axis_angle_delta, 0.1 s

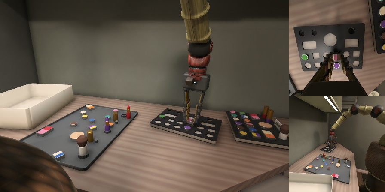R 747 -141 57, 0 0 -100, -14 -99 0, 25. Base. Camera 80 -189 350, 89 34 -31, 37 -93 2

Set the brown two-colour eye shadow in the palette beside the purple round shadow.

position: 0.0 0.2 0.0; gripper: 1.7
base: 0.0 0.0 0.0
